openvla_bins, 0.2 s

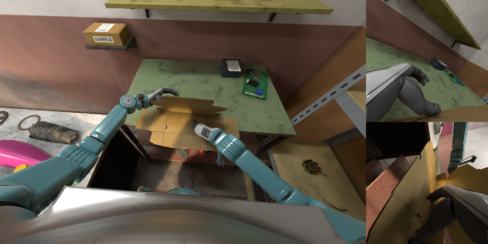R 109 31 604, 27 -12 95, -89 -40 20, 96, tips 15 -14 122, 21 104 124, 4 106 125. L -39 -112 625, 94 30 19, -16 83 -54, 62, tips 15 -7 124, 21 -84 125, 4 -84 125. Base. Head 4 57. Camera 1339, 0 -54 -84

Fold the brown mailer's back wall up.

128 128 128 128 128 128 237 128 129 129 128 128 128 128 128 128 112 107 138 130 120 124 164 128 127 128 128 128 128 128 128 128 128 128 128 128 128
